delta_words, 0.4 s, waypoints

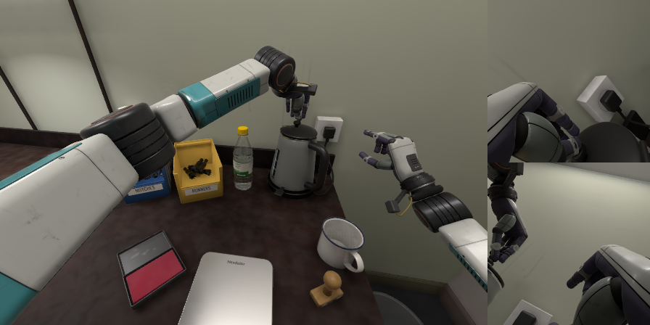R 350 232 489, -32 14 94, -7 -99 13, 28, tips 15 15 122, 15 80 123, 6 36 87, -9 32 78, -19 32 71. L 177 180 583, 21 94 27, -57 34 -75, 0, tips 15 -44 122, 21 -58 122, 4 -51 123, -12 -51 119, -28 -53 107. Camera 444, 0 51 86, 100 0 0

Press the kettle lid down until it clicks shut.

R left 2 away 2 tipaway 0 open 1t500500500i500500500m500500500r500500500l500500500 L left 2 tipaway 0t499500500i500499501m500500500r500500500l500500500
